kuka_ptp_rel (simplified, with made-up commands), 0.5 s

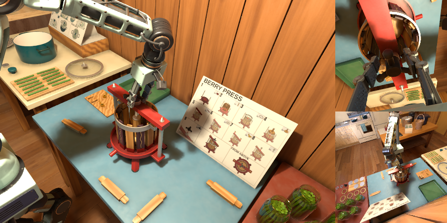R joints -5 26 -34 92 31 78 53, 498 -86 283, -1 32 -95, -100 0 1, 56. Torso joints 329. Base. Camera 79 -570 787, 58 48 -66, 68 -73 7

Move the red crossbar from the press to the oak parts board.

PTP_REL {A1 -0.35, A2 0.73, A3 0.66, A4 2.28, A5 0.77, A6 -2.89, A7 -0.69}
